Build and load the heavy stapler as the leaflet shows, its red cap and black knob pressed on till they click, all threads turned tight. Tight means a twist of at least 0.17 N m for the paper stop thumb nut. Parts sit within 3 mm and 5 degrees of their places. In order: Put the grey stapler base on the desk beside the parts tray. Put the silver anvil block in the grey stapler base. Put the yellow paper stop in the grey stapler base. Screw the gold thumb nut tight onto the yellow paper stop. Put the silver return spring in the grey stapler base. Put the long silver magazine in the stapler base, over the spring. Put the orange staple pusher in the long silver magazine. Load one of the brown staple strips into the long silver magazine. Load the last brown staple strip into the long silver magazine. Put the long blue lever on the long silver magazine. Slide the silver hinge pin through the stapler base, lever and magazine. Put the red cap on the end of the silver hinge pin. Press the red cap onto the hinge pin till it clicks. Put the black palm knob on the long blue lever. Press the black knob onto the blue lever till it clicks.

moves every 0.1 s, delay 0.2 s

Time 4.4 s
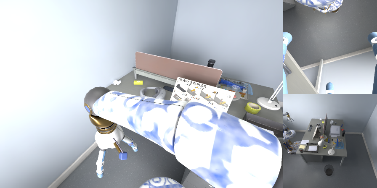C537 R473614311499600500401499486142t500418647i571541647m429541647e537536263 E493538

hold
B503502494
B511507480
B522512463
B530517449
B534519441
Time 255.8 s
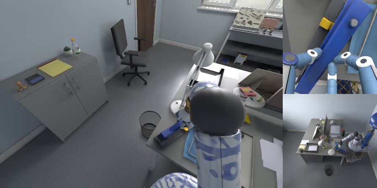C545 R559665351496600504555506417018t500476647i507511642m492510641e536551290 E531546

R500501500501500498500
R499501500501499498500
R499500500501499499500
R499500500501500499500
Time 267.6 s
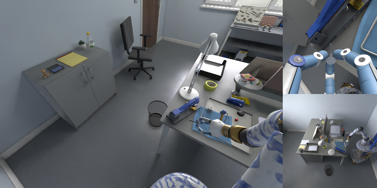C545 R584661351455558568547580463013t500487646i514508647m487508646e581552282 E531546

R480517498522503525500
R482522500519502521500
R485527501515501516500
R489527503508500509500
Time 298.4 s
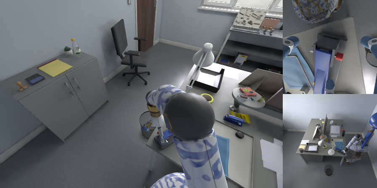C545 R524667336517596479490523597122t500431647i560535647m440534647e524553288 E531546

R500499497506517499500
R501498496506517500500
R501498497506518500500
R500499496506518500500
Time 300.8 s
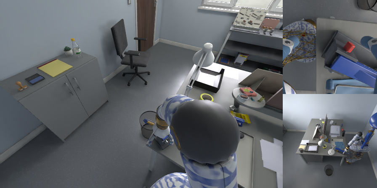C545 R524672331500600500583500555122t500431647i560535647m440534647e524546278 E531546

R500506499
hold
hold
Rt500503500i498499500m502499500
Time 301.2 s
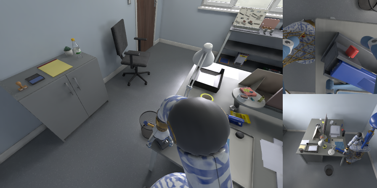C545 R524676330499600500584501555122t500431647i560535647m440534647e524549281 E531546

R500500500t500509500i493496500m507496500
Rt500512500i490494500m510494500
Ri490494500m510494500
Rt500506500i490494500m510494500
Rt500504500i490494500m510494500
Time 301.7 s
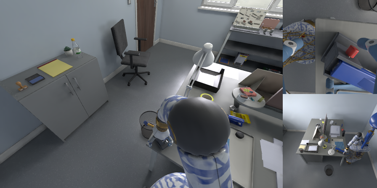C545 R524676330499600500584501555105t500440647i553530647m447530647e524548281 E531546

Rt500504500i490494500m510494500
Rt500506500i501501500m499501500
Rt500508500m499502500
Rt500508500
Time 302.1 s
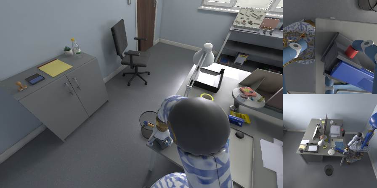C545 R524676331499600500584501555091t500446647i547526647m453525647e524548281 E531546

Rt500510500
Rt500503500i494497500m506497500
Rt500517496i474485495m526485495
Rt500531489i453473483m547474483
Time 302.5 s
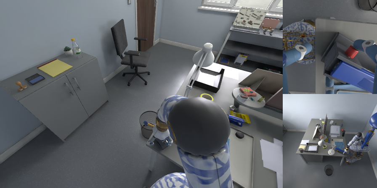C545 R524676330499600500584501555087t500456647i549528647m452527647e524548281 E531546

Rt500542479i442467467m558468467
R498499499499500500500t500529484
Rt500508496i446476472m554476471
Rt500465516i488500501m512500501
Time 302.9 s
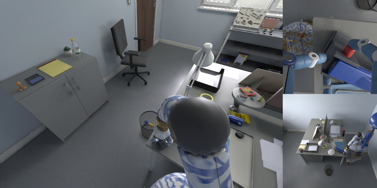C545 R525676331499600500584501555054t500490634i544517646m455517646e523549281 E531546

Rt500458516i486500500m514500500
Rt500454515i484500500m516501500
Rt500488503i481498499m519499499
Rt500506499i479497498m522498498
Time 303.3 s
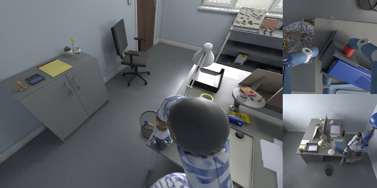C545 R524676331499600499584501555076t500460647i545519647m454518647e524549281 E531546

Rt500513498i476497497m524497497
Ri474496496m527497496
Ri472495496m529497495
Ri469495495m531496495
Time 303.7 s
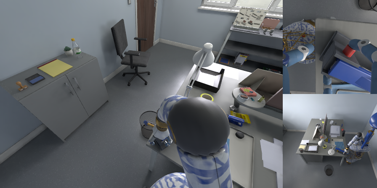C545 R524676331499600499584501555077t500460647i545521647m454519648e524549281 E531546

Rt500491500i475499496m525500496
Rt500486500i480502497m520504497
Rt500483500i483505498m517507497
Rt500489500i484506498m517507497
Ri484505498m517508497
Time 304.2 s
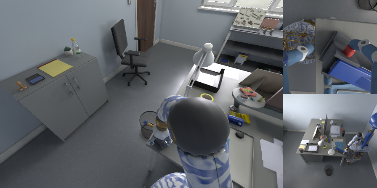C545 R524676331499600499584501555084t500452647i545523647m454522647e524549281 E531546

Ri485505498m516508498
Rm515507498
Ri486504498m515507498
R502498501m514506498
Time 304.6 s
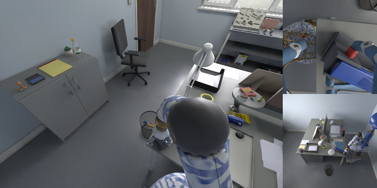C545 R524676330499600499584501555092t500444647i546528647m455527646e524549281 E531546

R502489501
R502480500i487502499m513504499
R504483497m513503499
R504491494i496499500m499498501
R503499495i510497501m490497501
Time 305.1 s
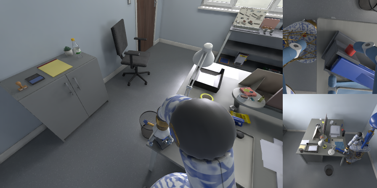C545 R524671330499600499584501555086t500444647i537531646m464533645e525546277 E531546

R502502496i513497501m488497501
R501505498i511498501m490496501
R501506499i506500500
R500504501
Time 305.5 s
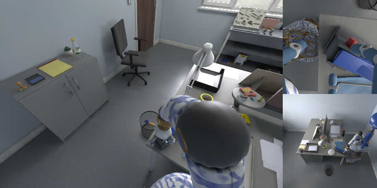C545 R525670328499600499584501555090t500444647i542528647m458531646e526545276 E531546

R499502502
R498502503i502501500
R498500502
R499495502i504501501
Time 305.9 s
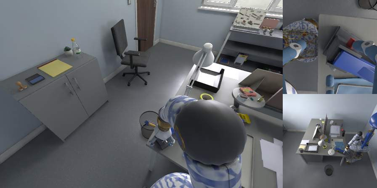C545 R525672329499600500584501555094t500444647i546528646m452528647e526546277 E531546

R499488501i502500500e499497492
R499484501e500495489
R499483502i499499500
R500490501
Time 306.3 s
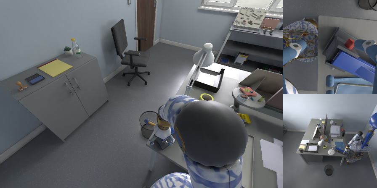C545 R525669329499600499584501555096t500444647i550529647m452528647e525545276 E531546

R500497500
hold
hold
R511490501t500502500i498499500m502499500
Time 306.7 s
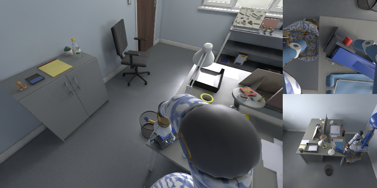C545 R524665330499600499584501555096t500444647i549528647m452528647e526544273 E531546

R522481502t500508500i493496500m506496500
R533480503500499500500t500511500i490494500m510494500
R541483504500497500500t500510500i490494500m510494500
R549488505500496500500t500511500i490494500m510494500
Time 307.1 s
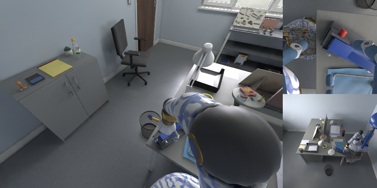C545 R531660330499600500583501555088t500448647i545526647m455526647e529542271 E531546

R554493505500495500500t500505499i494497499m506497499
R555497506500494500500t500521495i475486492m525486492
R556499505500493499500t500503500i497499500m503498500
R555500505500493499500t500511498i486492496m514492496
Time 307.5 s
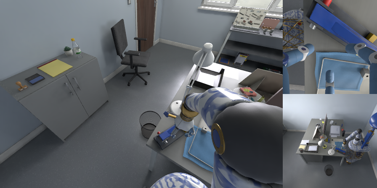C545 R556655334498600500579501562058t500462646i532518646m469518646e539541273 E531546

R555500505500493499500t500494502i509505503m491505503
R556500506500493499500t500496501
R555500506500493499500
R554500506500493499500e519512520
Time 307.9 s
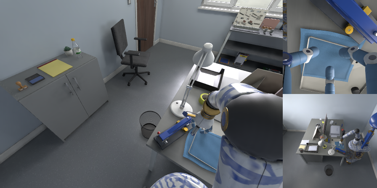C545 R577655336499600500572501569045t500468645i526515645m475515645e545543278 E531546

R555500505500493500500e522513520
R555500505500493500500
R556500505501493499500
R555500506501493499500
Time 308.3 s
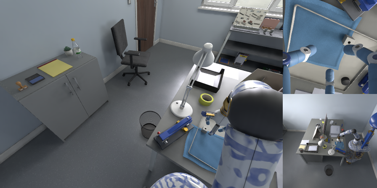C545 R604655339499600499564501577057t500463646i532518646m468518647e557550289 E531546

R555500506500493499500
R555500506500494499500
R555501505501494499500
R554504506501494499500
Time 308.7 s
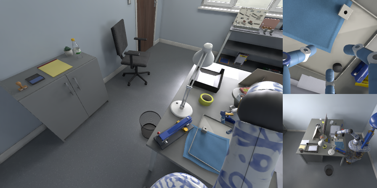C545 R625655342499600499556501583058t500463646i532518646m468518647e568556294 E531546

R552509506500494499500
R545516505500496499500
R537521504501498499500
R527521504
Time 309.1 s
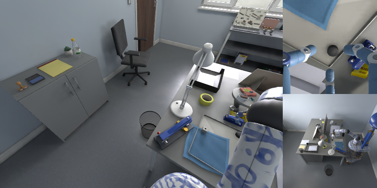C545 R648658345499600499549501587058t500463646i532518646m468518647e584569299 E531546

R518518503
R510511502
hold
hold
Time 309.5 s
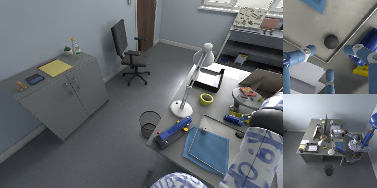C545 R659667346500600500548500588058t500463646i532518646m468518647e595581301 E531546

R499499500500500500500
hold
hold
R500510501
R500521501
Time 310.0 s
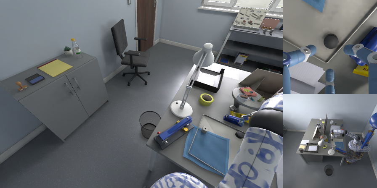C545 R659667346500600500548500588058t500463646i532518646m468518647e595582301 E531546

R500528502e501514506
R499529502e501515507
R499527501e501513505
R499523500
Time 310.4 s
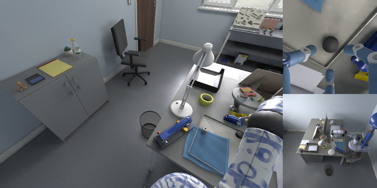C545 R659675347500600500548500588058t500463646i532518646m468518647e596586303 E531546

R499518500
R500512500
R500507500
hold
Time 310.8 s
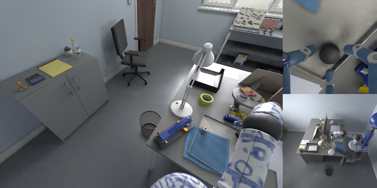C545 R659685347500600500548500588058t500463646i532518646m468518647e597591304 E531546

hold
hold
Rt500504500i496498500m504498500
hold
Rt500504500m504498500
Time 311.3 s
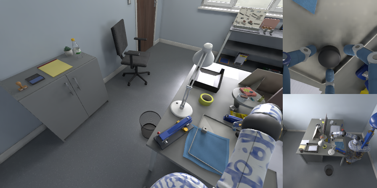C545 R659687347500600500548500588058t500463646i532518646m468518647e597592305 E531546

Rt500504500i496498500m504498500
Rt500504500i496498500m504498500
Rt500504500i496498500m504498500
Rt500504500i496498500m504497500
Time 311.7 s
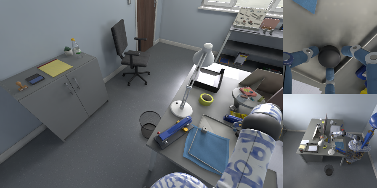C545 R659687347500600500548500588047t500469646i528516646m473516647e597592305 E531546

Rt500504500i496498500m504497500
Rt500499500i496498500m499500500
Rt500509497i490494496m511493495
Rt500526488i469482481m532481480
Rt500539476i458475463m545474462
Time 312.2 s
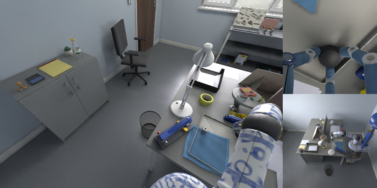C545 R659687347500600500548500588041t500471647i524514647m475515647e597592305 E531546

Rt500542470i454473454m548473453
Rt500538476i458476463m544474461
Rt500531482i462479471m540476469
Rt500530482i458479466m542475465
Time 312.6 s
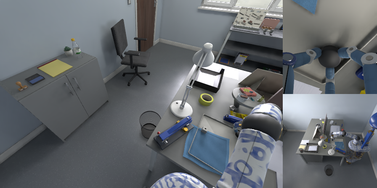C545 R659687347500600500548500588036t500475645i522512645m477514646e597592305 E531546

Rt500533478i455477459m544473458
R500499500t500535476i453477456m546472455
R500491500
R500480500
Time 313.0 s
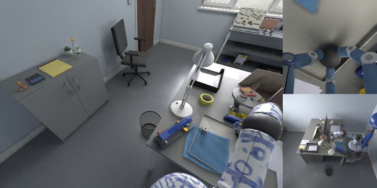C545 R659686347500600500548500588032t500479643i523510645m478514645e597592305 E531546

R500472500m545473456
R500476500
R500488500
hold
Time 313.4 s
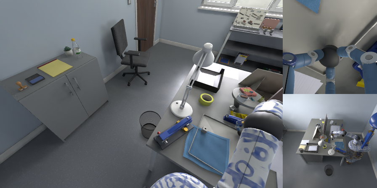C545 R659678347500600500548500588032t500478643i523510645m478513645e596588303 E531546

hold
hold
R496509496
R492518493
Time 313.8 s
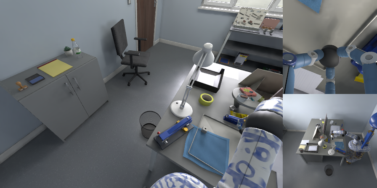C545 R659675347500600500548500588032t500478643i523510645m478513645e596586303 E531546

R492520493
R494518494
R497514497
R499511499
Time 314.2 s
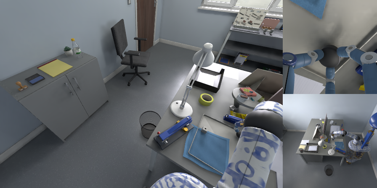C545 R657682345500600500548500588032t500478643i523510645m478513645e595586303 E531546

Rt500536475i453478457m545472456
R500502500
hold
hold
Rt500520490i471487483m527482483
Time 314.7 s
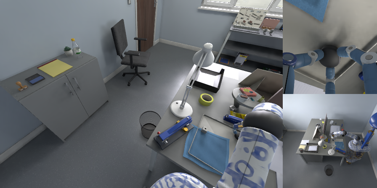C545 R656686344500600500548500588032t500479643i523510645m478513645e595587304 E531546

Rt500499500i499500500m501500500
Ri501500500m500501500
Rt500498500i501500500m500501500
Rt500497501i501500500m499500500
Rt500496501
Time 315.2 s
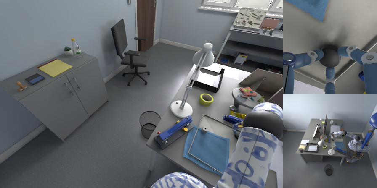C545 R656686344500600500548500588035t500478643i524512646m476515646e595587304 E531546

Rt500490503i505504500m494502500
Rt500485504i506506500m493503500
Rt500485504
Rt500495502i502503501
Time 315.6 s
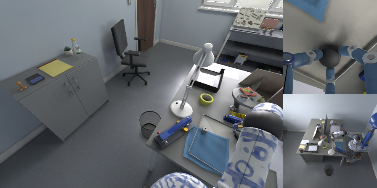C545 R656686344500600500548500588044t500472644i527513646m473516646e595587304 E531546

R500501500m499500500
R500504500
R500504500
R500502500
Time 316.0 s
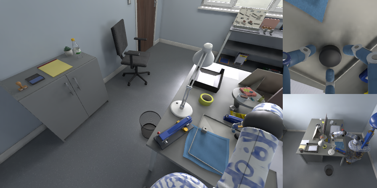C545 R656687344500600500548500588056t500463647i531518647m469518646e595588304 E531546

hold
hold
hold
R501500500500499500500t500503500i497499500m502499501
Rt500506500i495497500m504498501
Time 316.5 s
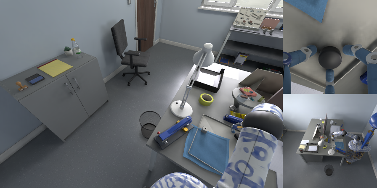C545 R656688344500600500548500588056t500464647i531518647m469518646e595588304 E531546

Rm504498500
Rt500506500i495497500m505497500
Rt500506500i495497500m505497500
Rt500506500i495497500m505497500
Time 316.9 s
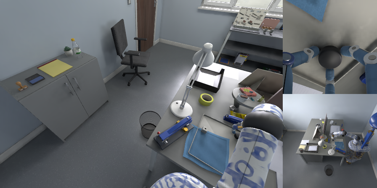C545 R656688344500600500547500588046t500470647i526515647m472516647e596588304 E531546

Rt500500499i499500500m505497500
Rt500510496i488493495m512493495
Rt500527486i467481478m532481479
Rt500540475i455473460m545474461
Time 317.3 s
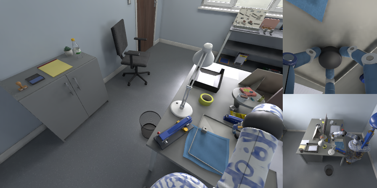C545 R656688344500600500547500588041t500472647i525515647m475514648e596588304 E531546

Rt500534481i460477469m539478470
Rt500532482i463478472m538479472
Ri463477473
hold
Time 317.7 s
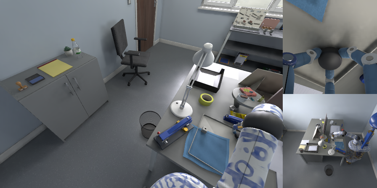C545 R656688344500600500547500588036t500475646i522514645m476513646e596588304 E531546

hold
R500491500
R500482500
R500475500
